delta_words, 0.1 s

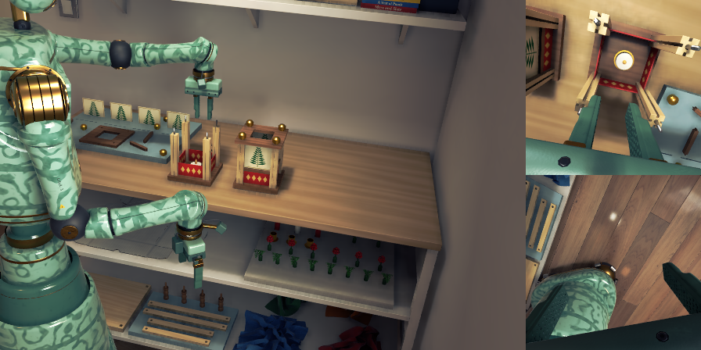R -145 904 1128, 0 100 0, 46 0 -89, 110. L -158 633 1601, 1 100 0, -98 0 19, 30. Base. Camera 1625, 3 47 88, 100 -6 0

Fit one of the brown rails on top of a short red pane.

R right 0 tipaway 0 L left 38 up 3 away 34 ccw 1 B500500500
